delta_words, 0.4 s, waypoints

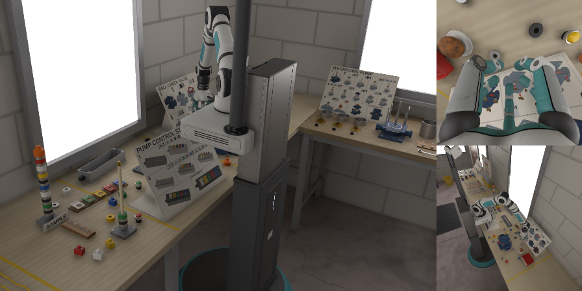R -52 857 2150, 0 100 0, -97 0 26, 41, tips 0 -29 147, 27 -8 146, 17 23 147, -16 23 147, -27 -9 146. Base. Camera 1744, 2 43 90, 100 -4 0

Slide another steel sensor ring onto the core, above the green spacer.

R right 20 down 1 away 44 cw 2 close 1i500500500m500500500r500500500l499501500
